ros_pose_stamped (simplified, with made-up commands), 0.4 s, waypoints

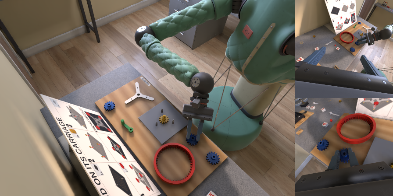R 628 314 36, 42 65 -63, 84 -55 0, 26. L 523 605 251, 62 -53 -57, -65 -76 0, 110. Camera 913 569 757, -21 -55 -81, -93 36 -1
right_pose: {position: {x: 0.6275, y: 0.3135, z: 0.0364}, orientation: {x: -0.794, y: -0.430, z: -0.378, w: 0.206}}
right_gripper: {position: 0.0262}
left_pose: {position: {x: 0.5226, y: 0.6048, z: 0.2508}, orientation: {x: 0.832, y: -0.308, z: 0.433, w: 0.161}}
left_gripper: {position: 0.1100}

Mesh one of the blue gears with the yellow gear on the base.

right_pose: {position: {x: 0.6274, y: 0.3131, z: 0.0406}, orientation: {x: -0.794, y: -0.430, z: -0.378, w: 0.206}}
right_gripper: {position: 0.0000}
left_pose: {position: {x: 0.5227, y: 0.6049, z: 0.2507}, orientation: {x: 0.832, y: -0.308, z: 0.433, w: 0.160}}
